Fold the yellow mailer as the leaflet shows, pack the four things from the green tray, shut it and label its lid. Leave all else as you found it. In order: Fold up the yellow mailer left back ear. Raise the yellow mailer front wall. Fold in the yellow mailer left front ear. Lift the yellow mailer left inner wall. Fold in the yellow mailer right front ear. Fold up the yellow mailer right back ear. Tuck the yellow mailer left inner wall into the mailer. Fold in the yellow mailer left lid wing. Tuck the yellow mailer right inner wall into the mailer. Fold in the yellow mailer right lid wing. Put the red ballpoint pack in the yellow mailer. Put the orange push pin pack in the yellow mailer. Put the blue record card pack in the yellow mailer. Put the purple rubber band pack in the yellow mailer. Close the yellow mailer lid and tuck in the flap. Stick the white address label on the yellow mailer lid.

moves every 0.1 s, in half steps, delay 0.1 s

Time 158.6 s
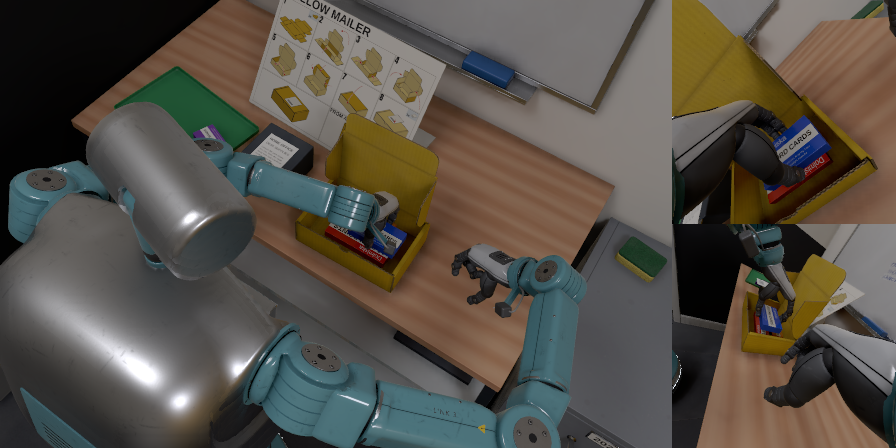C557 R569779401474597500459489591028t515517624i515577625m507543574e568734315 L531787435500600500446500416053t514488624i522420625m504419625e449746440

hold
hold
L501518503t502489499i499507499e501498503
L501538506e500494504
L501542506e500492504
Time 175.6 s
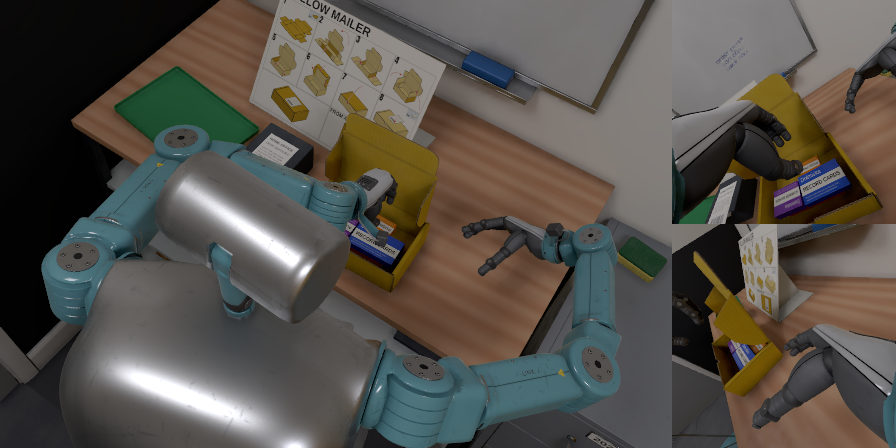C557 R577782423413544478493532594096t515488623i521605624m504606625e598742343 L531759431523596515456524413034t515479625i521430625m504430625e442731433

R483510527475516522500 L536446503505514492500t500498500i500501500m500501500
R483510527475516522500 L533446507505512492500t500497500i500501500m500501500
R484512525476518520500 L528448520502508497500t500494499i500503500m500502500
R484510525476518520500 L524450529497504501500t500499500i500499500m500499500
R482510524476518520500 L523450535493500503500m500499500
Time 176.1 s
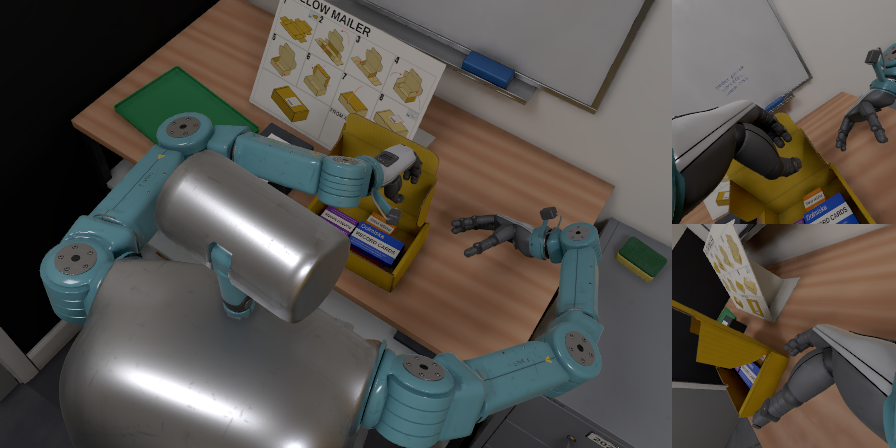C557 R572783430403521486499553585096t515488623i521605624m504606625e594745350 L539745434530594515449529419026t515474624i521433625m504432625e445724433

R479510527477516521500 L523450538493500503500
R460512534483512515500 L525456539496500502500
R440510543490506508500 L526466542497500501500e518470494
R435508540 L529482549497500501500e519470493
R445506532 L530494550e517468492
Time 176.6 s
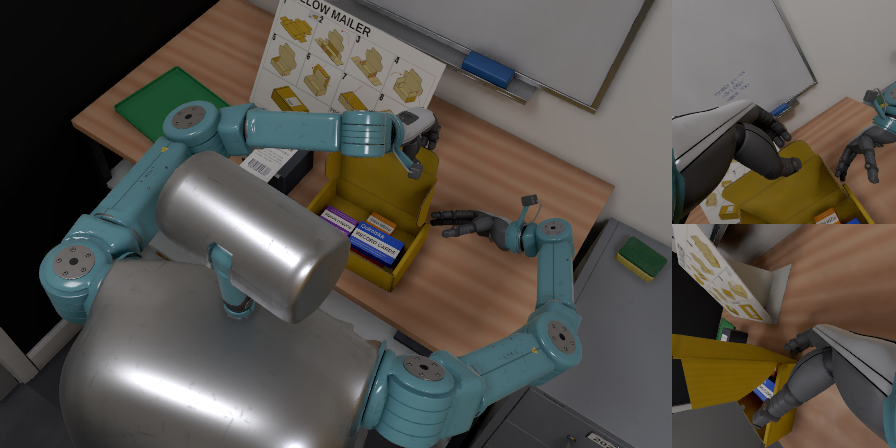C557 R561786439400506494499566575096t515488623i521605624m504606625e589749356 L546734444527596510448524418029t515475624i521431625m504431625e450715432

R466502517 L520498532e510478495
hold
hold
hold
R499502497 L502520501495500504500t500497500i500502500m500503500e498496499
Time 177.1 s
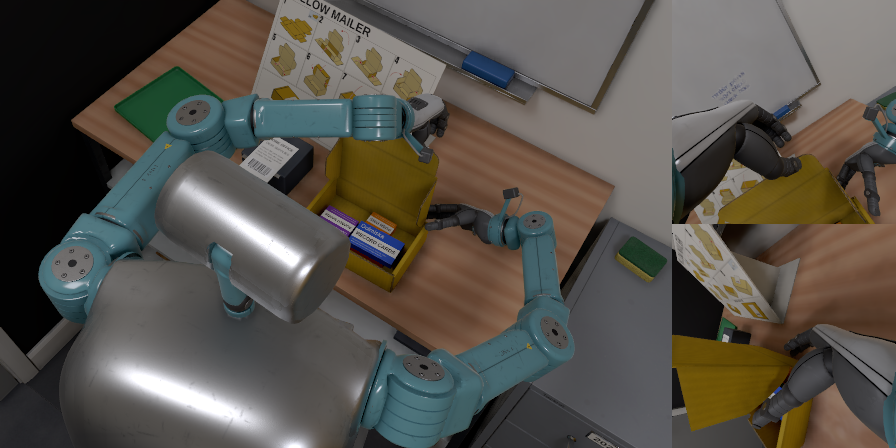C557 R555786442400506494499566575096t515488623i521605624m504606625e587750358 L550733450527596510448524418029t515475624i521431625m504431625e452711431

R497502493 L501538503489500507500t500495500i500505500m500505500e503492499
R495502492500502500500 L501538503489500507500m500505500e506494499
R495502492 L501530503491500506500t500496500i500505500m500505500e504496498
R497500493499500502500 L500526500491500506500t500496500i500505500m500505500e505496496
R497502493 L498524499492500505500t499500500i500501500m500501500e504498498
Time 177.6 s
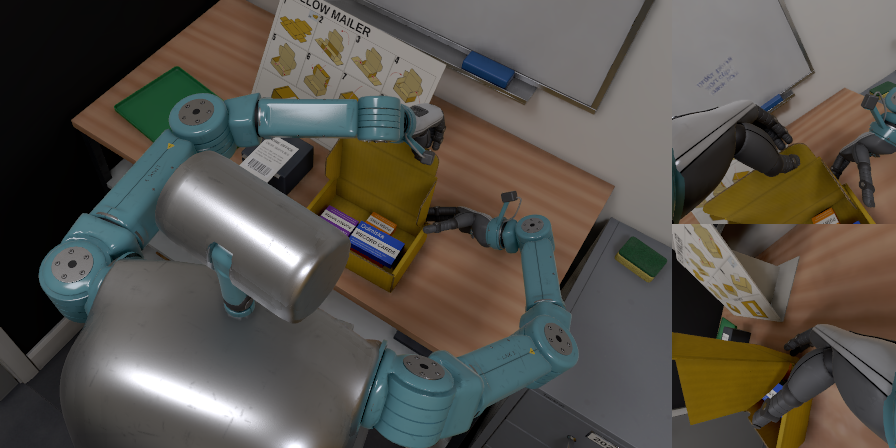C557 R554786441400506495500566575096t515488623i521605624m504606625e588751356 L550742450522598502447514416018t516470624i521437625m504437625e453710430

L500516500t500495499i500503499m500501499
R498500499 L500504500497500501500t500498500i500502500m500501500
Lt500498500m500501500
Lt500495498i500503499m500502499
Lt500499500i500502500m500502500
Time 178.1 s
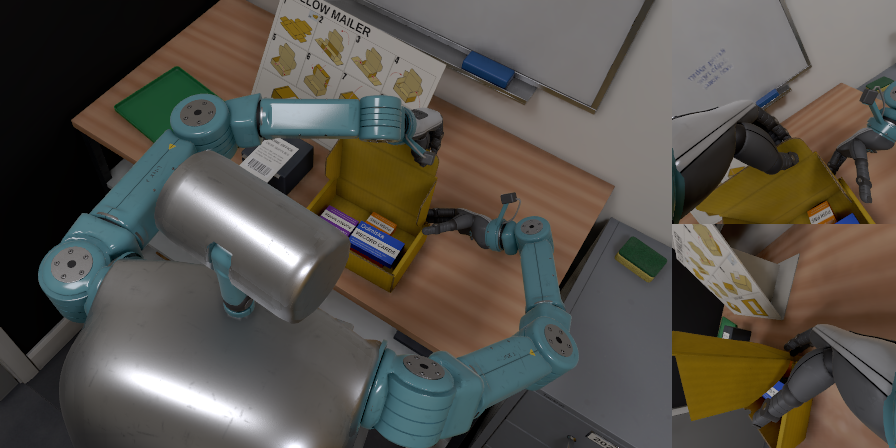C557 R554787440400505495499566575096t515488623i521605624m504606625e588751355 L550744450520598499447510416010t515465624i521441625m504440625e453710430

Lt500498501i500504501m500504501
Li500503501
Lt500497500i500506500m500505500
Lt500495500i500506500m500506500
Lt500495500m500506500
Lt500494498i500506498m500502499
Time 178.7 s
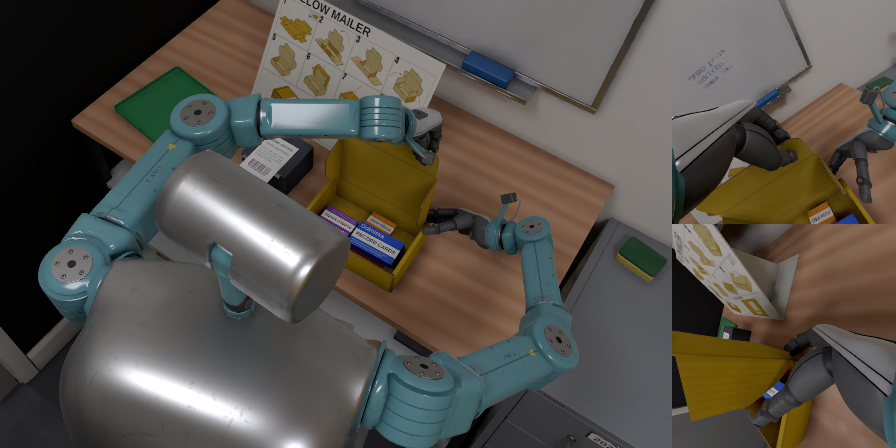C557 R554787440400505495499566575096t515488623i521605624m504606625e588751355 L550744450520598499447510416001t515462625i521446626m504446626e453710430

L500502500t502478490i499516492m500506495
Lt505465480i498524486m501511492
Lt505461477i496526485m501512493
Lt505463478
hold
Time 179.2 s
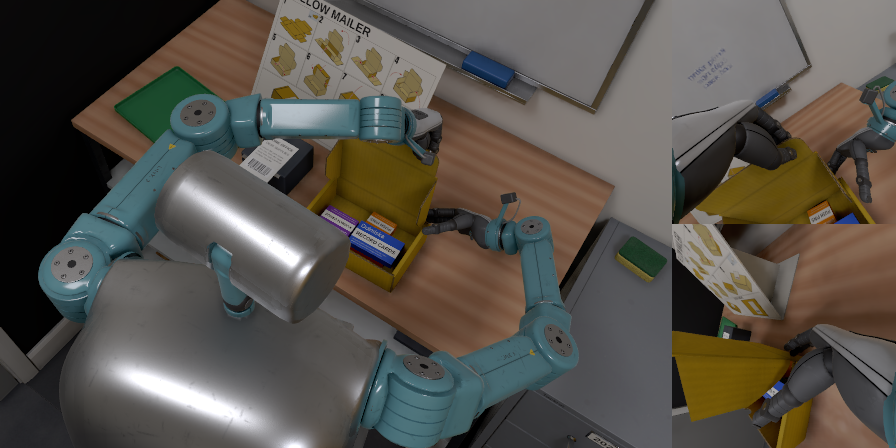C557 R554787440400505494499566575096t515488623i521605624m504606625e588751355 L550744450520598499447510416000t516460624i522448625m506448624e454710430

hold
L498500496514500492500e483492508
L494502491527500484500
L491504487532500480500
R500500500 L491506487532500480500
L491508487531500481500t505465479i497528484
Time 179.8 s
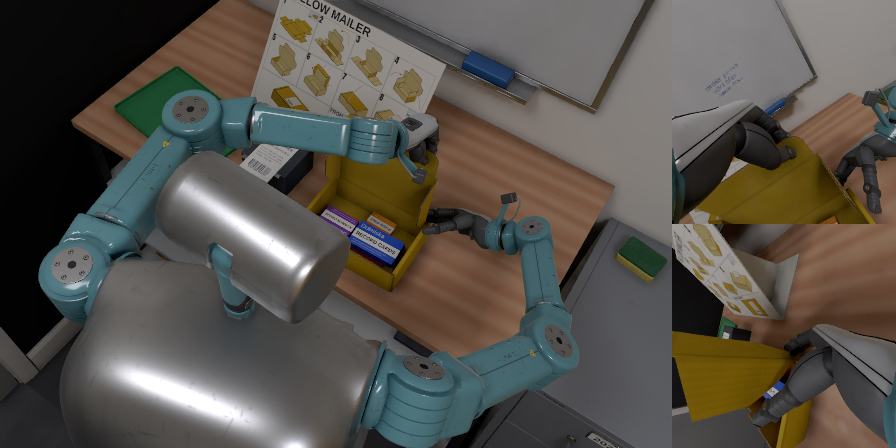C557 R554787440400505495499566575096t515488623i521605624m504607625e588751355 L549744449530594514449528419000t516459623i521448626m506447625e449710432

L491508485531500481500
L491510485532500480500e488522504
L491512485532500480500e492524502
L489516484532500480500e494530501
L490520482533500481500
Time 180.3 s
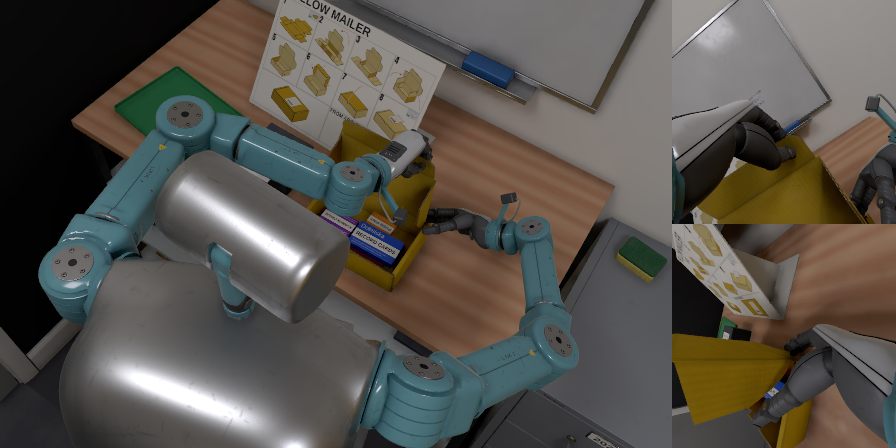C557 R554787440400505494499566575096t515488623i521605624m504607625e588751355 L547745445546579540457559432000t516459623i521447626m506447625e445716434

L490522482532500482500
L488526481531500481500
L488530481532500480500
Rm500499500 L488534481533500481500e512540489
L490538482532498482500t505467481m499514492e517538485
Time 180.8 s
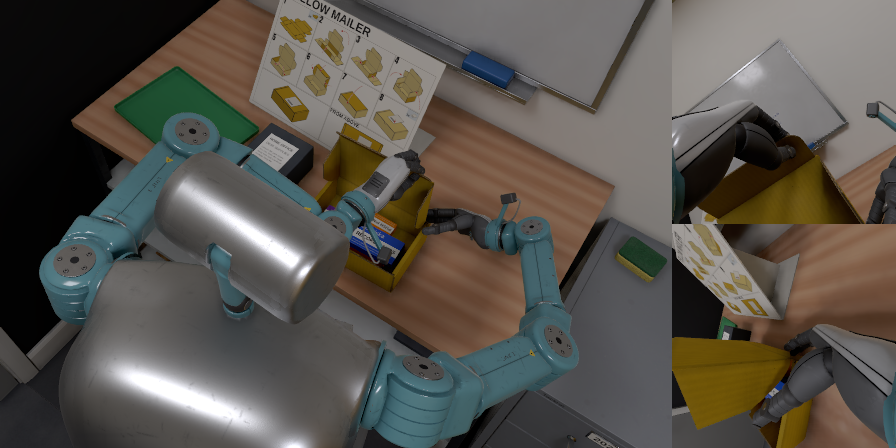C557 R554787440400505495499566575096t515488623i521605624m504607625e588751355 L544747440559554560471584453000t516458623i521447626m506447625e445726433

L488544481531498484500e512556481
L481558469529500483500e500584474
L477568462527500484500e494596468
L485550474517500492500e494564475
L497528493t506465479
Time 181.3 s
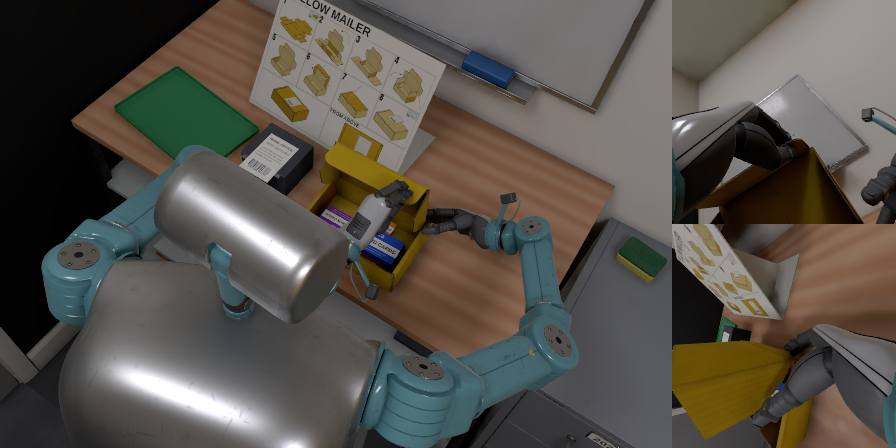C557 R554787440400505495499566575096t515488623i521605624m504606625e588751355 L539756433567522571489597480000t516459623i521448626m508447625e446742428

hold
L504516505
Lt504472486i498521489m497512494
L503518502500498504500t501490496i499508497m499504498
L502522501t500501500i500499500m501500500e495518492
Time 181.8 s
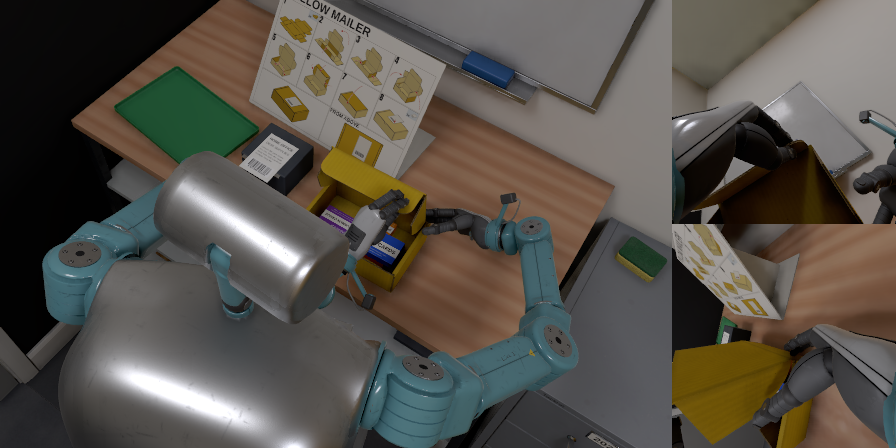C557 R554787440400505495499566575096t515488623i521605624m504606625e588751355 L538757431567518572491598484000t515460623i521447626m507446625e445745427

L500522500t501501500m501499500e491524492
L498520499t501501500i500499500m501499500e491524492
L497520493t500502500i500500499m500499499e492524490
L493524489t500506500i500495499m500496499e490526489
L492526486t500511500i500488498m498490499e489526488
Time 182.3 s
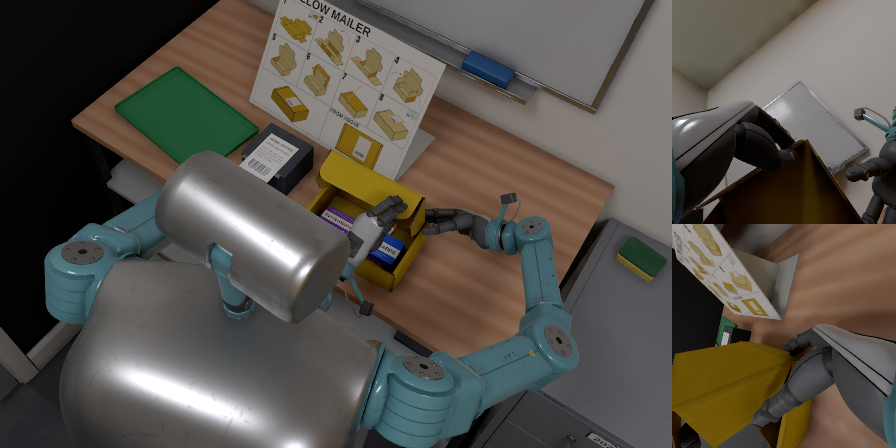C557 R554787440400505495499566575096t515488623i521605624m504606625e588751355 L537761429567519572490598484006t516463624i522442626m509440626e443750425

L491526487498498503500t500515501i500483498m498485499e487526487
L490528486495498504500t499513500i499483497m496483498e483532485
L489530484494498506500t499509500i498488497m496488498e480536483
L487530483494500506500i499495499m496494499e483528485
L486530484494500506500i499500500m496500500
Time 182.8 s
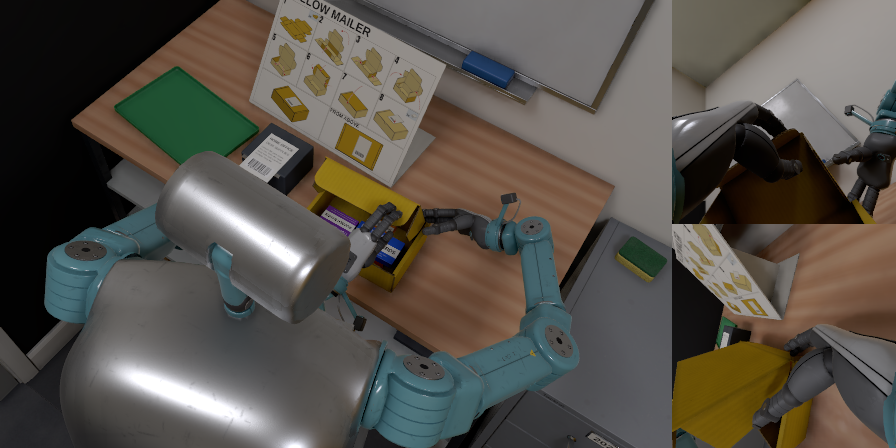C557 R554787440400505495499566575096t515488623i521605624m504606625e588751355 L534768423567523571488597480049t515480624i520417623m504415624e439759420

L486530484491498506500i500504501m497503500
L488532485490498508500i500506501m498506500
L487532487489498510500i500507502m499508501
L487534487487498509500i500507501m500509501e485522486
L490534489487498509500i501506501m500510501e479528480
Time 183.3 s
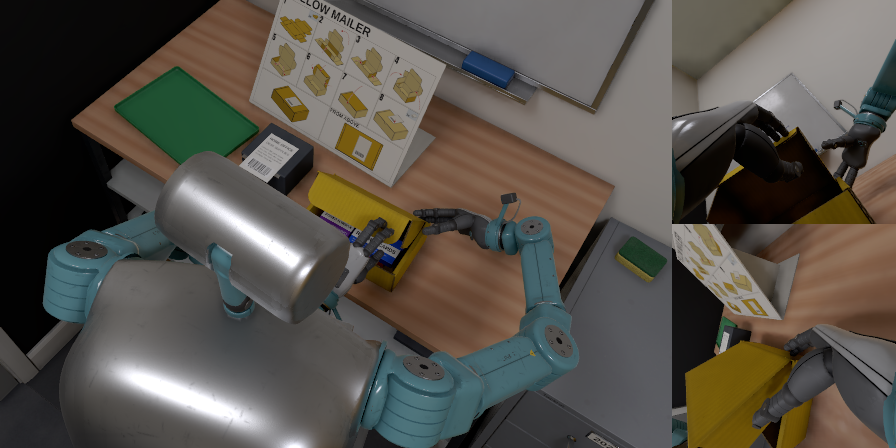C557 R554787440400505495499566575096t515488623i521605624m504606625e588751355 L530775418565532569483595472046t515481624i520423625m501417625e436764418

L492534490486498510500m500510500
L493534493486498510500i501501500m501509500
L494532494487498509500m501507500
L497522498491500506500
Lm501502500
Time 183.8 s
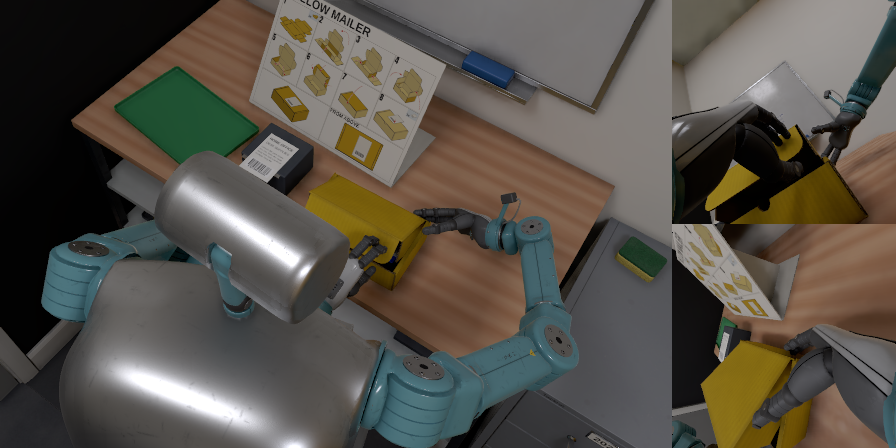C557 R554787440400505495499566575096t515488623i521605624m505607625e588751355 L528781414563541566478591464039t515481624i521426625m502428625e433768414

Lm501500500
Lm501498500
Rm499498501 Lm501497501
Rm498498501 Lm502497501
Lm502497502
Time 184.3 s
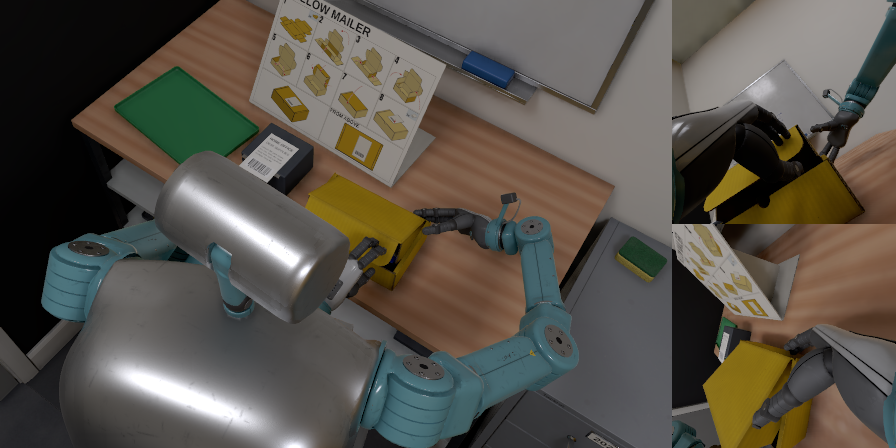C557 R554787440400505495500566575096t515488623i521605624m505608625e588751355 L527782414563542565478590463039t515481624i522426625m504427624e433768414

Rm498497500 Lm501497502
Lm500497502
Re495510497 Lm500497501
Rm498496501e488522497
Re480528497
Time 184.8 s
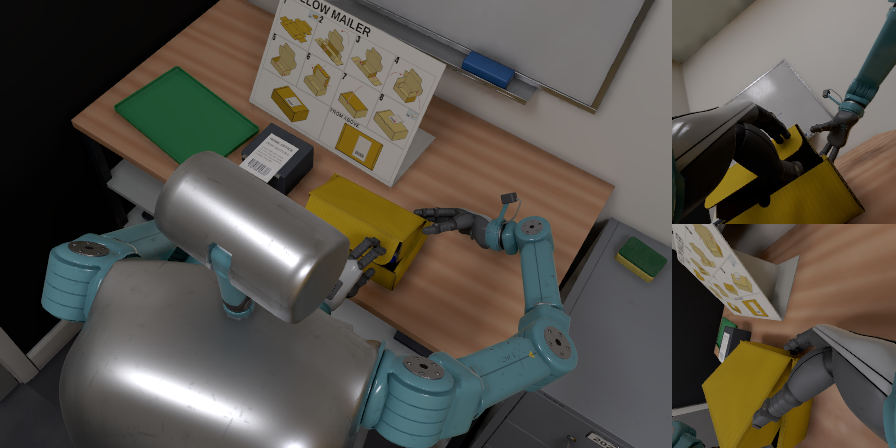C557 R554786440400505495500565576096t515488623i521605624m504608625e587753355 L527782414563542565478590463041t515481624i522426625m505423625e433768414

Re478530498 Lm499499501
Rm499496501e477530500
Rm499495501e475530503
Re472528504
Re471526505 Lm500500501
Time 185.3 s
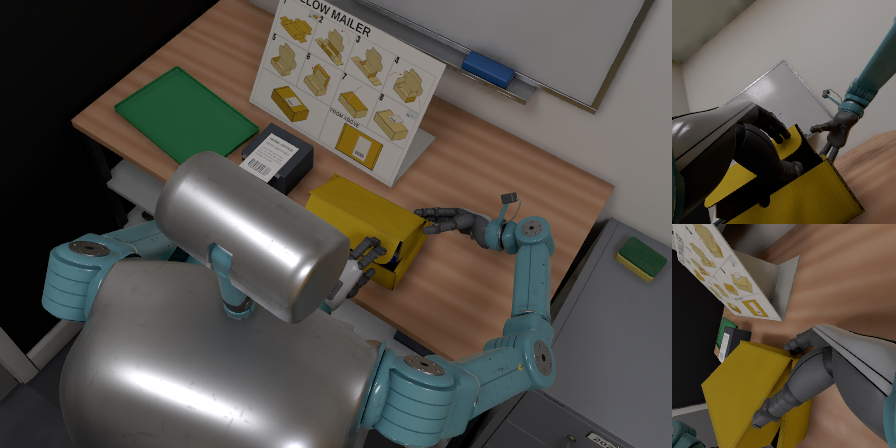C557 R554786440400505495500565576096t515488623i521605624m504607625e582759355 L527782414563542565478590463041t515481624i522426625m504423625e433768414

Re469524509
Rm499495501e468522510
Lm500501500
hold
Rm499494501
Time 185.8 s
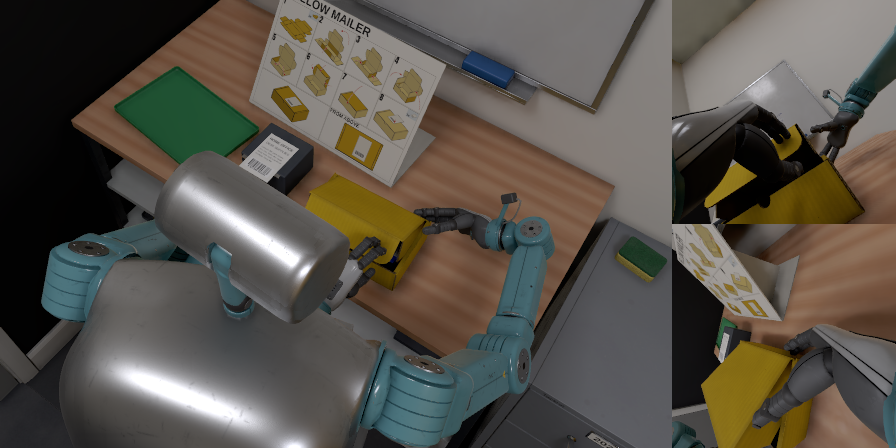C557 R554786440400506495500565576096t515488623i521605624m504607625e575765357 L527782414563542565478590463041t515481624i522426625m504423625e433768414

hold
Lm499501501
R498500499497502498500
R493500500493512489500
R486498503491520480500
R483496504489524476500
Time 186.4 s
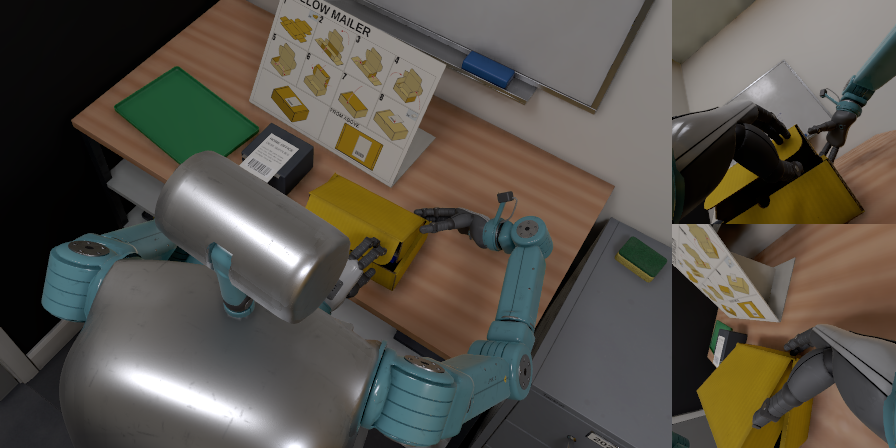C557 R553787441401511501508567574096t515488623i521606624m504605626e576766354 L528782414563542565478590464040t515481624i522426625m504424625e433768414

R482494503490524478500 L502508508498498503500
R485496502496520481500m499497500 L504510512m500499500
R488498500498516485500e499510478 L506514513497498505500
R489500498500514486500m499497500 L509518515497498505500
R488502497503510488500 L509520515495498504500m500499501
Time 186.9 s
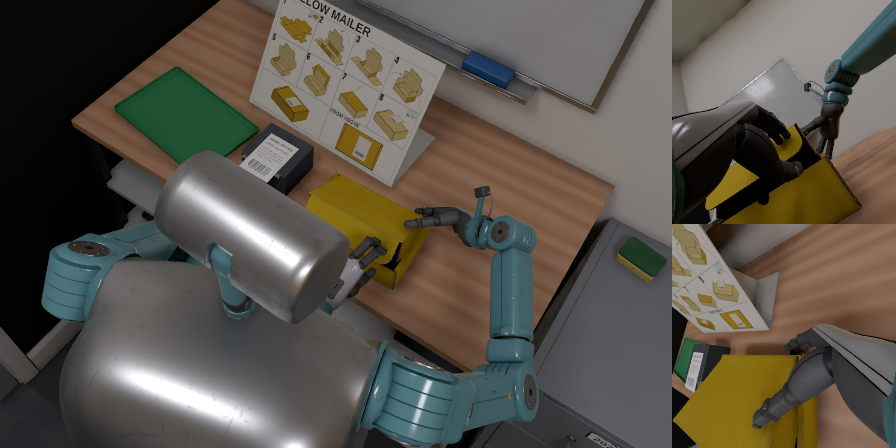C557 R549786442407531519536566566096t515488623i521606624m504606625e578769345 L528783415562544565477590462040t515481624i522426625m504425624e433768414

R490504496506508490500m499496501 L508522514495498504500
R492506495508504491500 L505526510m500498502
R493506493510502492500 L503528507
R493508493510500492500 L501530503m500497502
R493508493513500491500m499494501 L501532503
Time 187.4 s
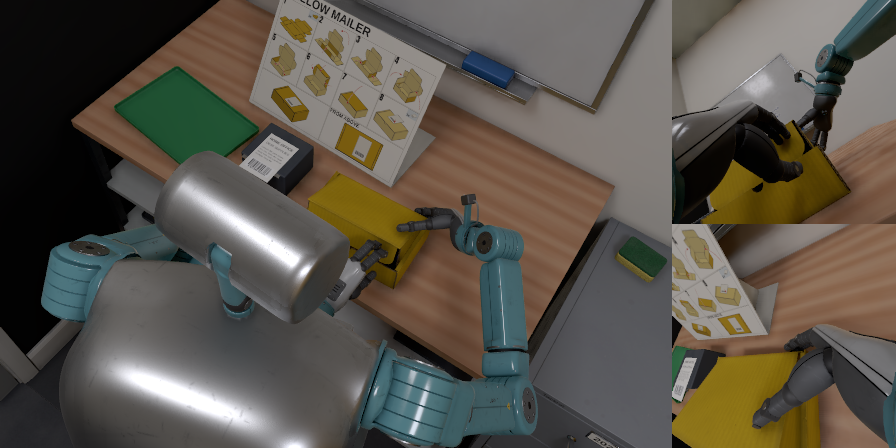C557 R548787441411538526544556570096t515488623i521606624m504608625e577771340 L529788416562545565476589461040t515481624i522426625m504425625e433770412

R493508493514500492500 L501532503
R494510491514500492500 L501532503m500496501e503502495
R494510491513498491500 L500528504
R496506495508498495500m498493502 L501518506
R497504498
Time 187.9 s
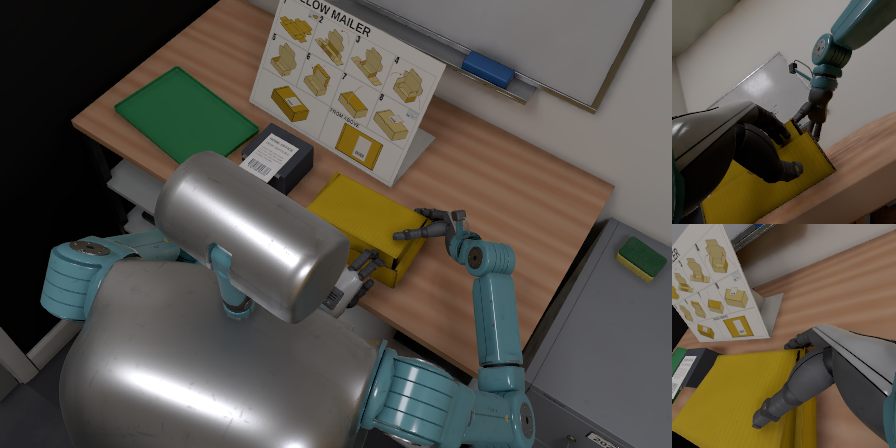C557 R547789440414541530548543576096t515488623i521606624m505608625e576773335 L528794415562545564476589461040t515481624i522426625m504424625e433771410

Lm500496502
hold
R497504498500500500500m498492501 L500504504
R498508499509500494500 L489504488
R498514499519500488500 L473500479
R498514496522500488500 L461490495m500500499
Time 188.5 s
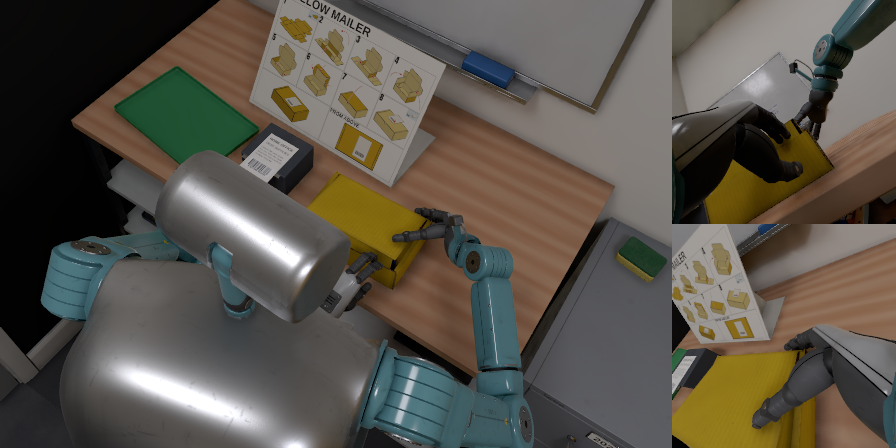C557 R547790440416542533550537579096t516487623i521606624m503603626e575774333 L526795413562546564476589460042t515481624i522426625m504421627e433772410

R495514492522500488500m500498500 L455480519m500504498e460484529
R494516494521500485500m500499500 L455474531m500504499e459476536
R496516495520500487500m501501500 L460476529
R498510496513500491500t497501500m501502500 L477486518
Rm501504499 Lm500501500
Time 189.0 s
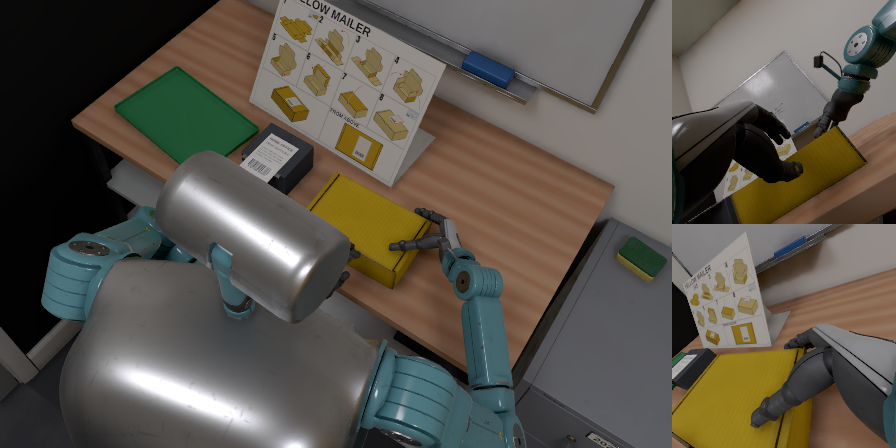C557 R547793439421545542553515584096t517488623i521606624m504602626e572777326 L515789417561546564475588460040t515481624i522426625m504425626e421768416

L500500500
Rt496500500m500503500 L500500500
hold
Rt495500500m500501500
R501500498t496502500i500494501m500498499 L499500502t500499500i500501500m500503500
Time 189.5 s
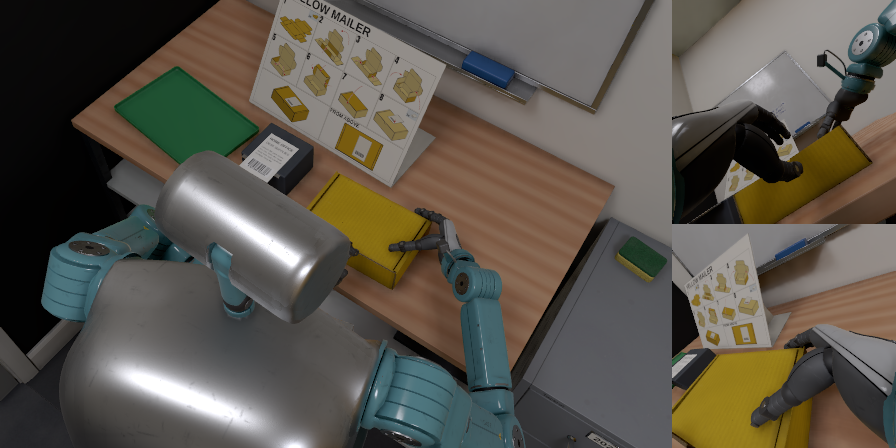C557 R547793439421545542553515584096t517488623i521606624m504606626e572777326 L515789417561546564475588460040t515481624i522426625m504426626e421768416

R520474494t498507501i500488501m500492499 L492490514t500496500i500504500m500505500
R542446489t498512501i500485501m500488500 L484478530m500505500
R552440481500500493500t500514501i500488500m500487501 L479474537t500496500i500504500
R550454470495498485500t500512500i500488500m500487500 L478474536t500499500i499500500m500501500
R539470468489498476500t500511500i500488500m500488500 L477472537t501494499i499504499m500503499e471470524
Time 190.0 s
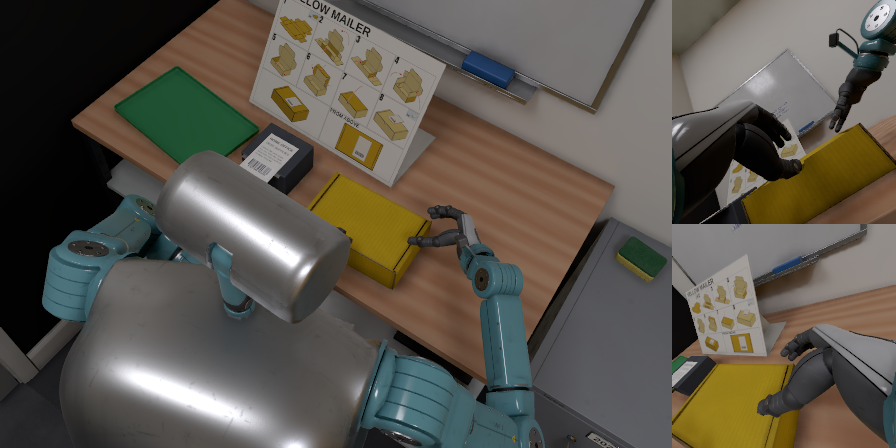C557 R555783436423548541553513584073t515502625i521588625m504592626e578773324 L511785424561546564475588460031t515477624i521431625m504431625e417765420

R532480471486498470500t500512500i500488500m500488500 L478472538t500499500i500501500m500501500e472468525
R529484473486498465500t500511500i500488500m500488500 L478474538t500496500i500502500m500502500
R529486473486498465500t500510500i500488500m500488500 L478474538t501489498i500507499m500504499
R526486474486498465500t500510500i500488500m500488500 L477474537t500499500i500500501m500500499
R526486474485498467500t500510500i500494500m500488500 L479474537t500504501m500498500
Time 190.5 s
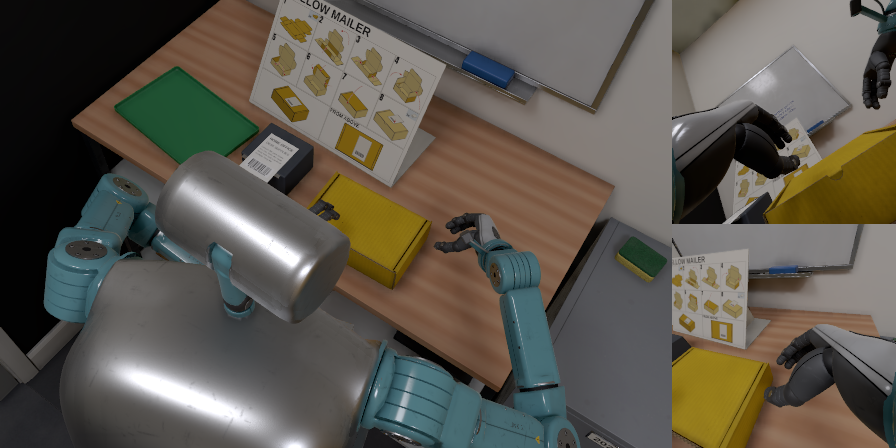C557 R565779428440573532555508583037t515518625i521568626m504573625e588764322 L505777434561546564475588460018t516469623i521436624m504435625e408757425

R528486475485498467500t500511500i500496500m500495500 L492480528497496505500i500496501
R529486473486498465500t500504500m500495500 L507488519494492510500
R529486473486500465500t500505500 L516492512493492512500e522488509
R526488474485500467500t501505499i500496499m500497499 L517490511492492514500
R526488474485498467500t500502500i500499500m500499500 L516492512492490514500
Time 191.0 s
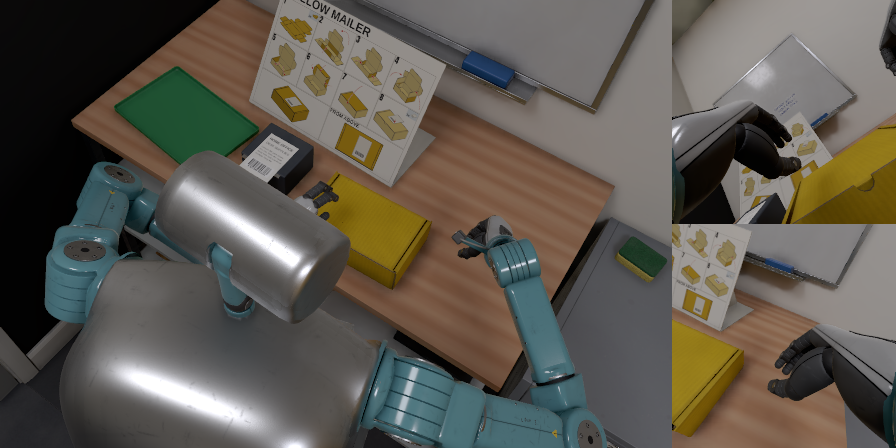C557 R573776420467592521556501583018t515529625i521562626m504563626e594755322 L505773440554553565471585455027t515475624i521432626m504432625e407752428

R526488474485498467500t500501500i500501500 L516494512492490514500
R526488474485498467500 L517492511492490514500
R523490474485498467500i500501500 L515492510493492512500
R515494483489500479500 L510496506495494508500
R506496494497500493500
